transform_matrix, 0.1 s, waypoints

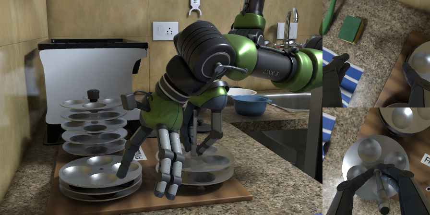R 483 189 939, 24 5 -97, 43 -90 6, 6, tips 0 -12 144, 12 11 146, -12 12 146. L 637 328 943, 36 24 -90, 31 -94 -13, 120, tips 0 69 145, 12 -68 147, -12 -68 147. Camera 769 871 1188, -28 -93 -22, -96 29 0
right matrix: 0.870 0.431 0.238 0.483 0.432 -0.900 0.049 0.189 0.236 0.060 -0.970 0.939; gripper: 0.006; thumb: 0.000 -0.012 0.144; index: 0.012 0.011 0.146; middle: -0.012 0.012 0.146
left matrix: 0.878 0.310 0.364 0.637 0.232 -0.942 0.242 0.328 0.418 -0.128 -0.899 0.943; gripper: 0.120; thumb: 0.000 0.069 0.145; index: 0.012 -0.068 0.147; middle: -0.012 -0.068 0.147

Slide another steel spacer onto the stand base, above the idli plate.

right matrix: 0.870 0.430 0.242 0.483 0.432 -0.901 0.051 0.189 0.240 0.060 -0.969 0.940; gripper: 0.000; thumb: 0.000 -0.011 0.144; index: 0.012 0.010 0.146; middle: -0.012 0.011 0.146
left matrix: 0.873 0.321 0.367 0.637 0.242 -0.939 0.246 0.327 0.423 -0.126 -0.897 0.943; gripper: 0.121
